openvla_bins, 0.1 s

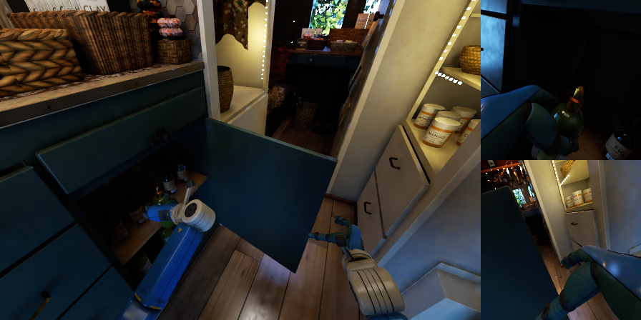R 261 207 577, -42 0 91, 87 -28 40, 96, tips 15 -12 123, 21 106 124, 4 106 125. L -281 157 671, -34 -4 94, 92 -23 33, 52, tips 14 -10 124, 21 -76 126, 4 -77 125. Base. Head 6 36. Camera 1094, 0 -81 -58

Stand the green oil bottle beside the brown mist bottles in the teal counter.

128 128 128 128 128 128 255 128 128 128 128 128 128 128 128 128 121 122 138 128 128 128 98 128 128 128 128 128 128 128 128 128 128 128 128 128 128
